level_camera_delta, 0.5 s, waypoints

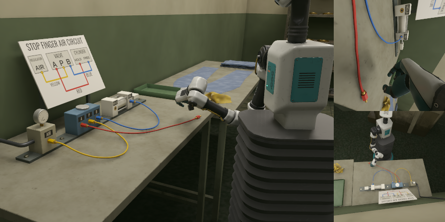R 115 484 1558, 31 68 67, -92 4 39, 15, tips 15 26 124, 15 68 125, 6 43 74, -10 41 66, -21 39 60. Base. Camera 557, 1 31 95, 100 -3 0

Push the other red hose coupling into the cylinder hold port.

R550508492503530499499t500500500i500499500m500500500r500500500l500500500 B500500500
